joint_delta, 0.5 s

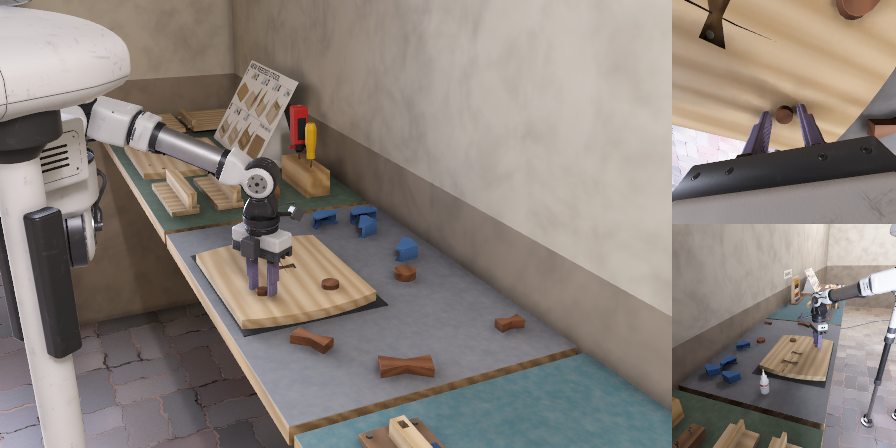R joints -54 106 105 119 83 70 -62, 667 -15 889, 0 1 -100, 1 -100 -1, 36. Torso joints 666. Base. Camera -303 -833 1535, 77 51 -38, 56 -83 2

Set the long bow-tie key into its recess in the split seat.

R557519461535477520395560 B500500500
